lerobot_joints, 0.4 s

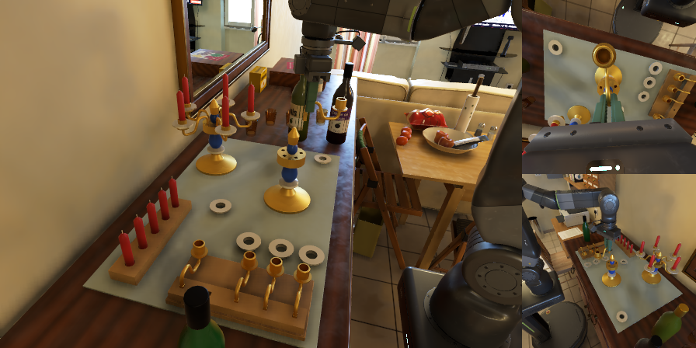R joints 21 19 68 0 92 141, 466 -224 285, 0 0 -100, -31 95 0, 7. Torso joints 513. Base. Camera 408 521 563, 18 -82 -54, -97 -25 4
{"j1.pos": 20.8, "j2.pos": 19.5, "j3.pos": 68.5, "j4.pos": 0.1, "j5.pos": 92.0, "j6.pos": 141.0, "grip.pos": 6, "t1.pos": 513.4, "forward.pos": 0.0, "left.pos": 0.0, "turn_left.pos": 0.0}

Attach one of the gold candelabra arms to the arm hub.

{"j1.pos": 21.6, "j2.pos": 21.1, "j3.pos": 75.8, "j4.pos": 0.2, "j5.pos": 83.2, "j6.pos": 141.1, "grip.pos": 0, "t1.pos": 513.5, "forward.pos": 0.0, "left.pos": 0.0, "turn_left.pos": 0.0}
